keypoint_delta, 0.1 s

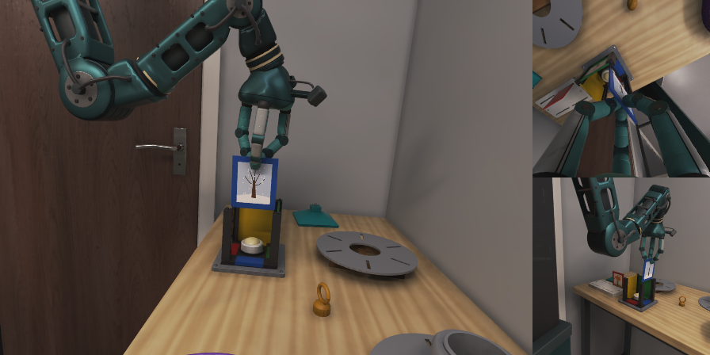R -12 70 520, -10 100 1, -89 -8 -44, 0, tips 0 -6 151, 9 5 152, -6 3 152. Base. Camera 275, 1 19 98, 100 -7 0

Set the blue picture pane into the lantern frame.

R499499499517502508483499491t500519488i473484479m524486480 B500500500
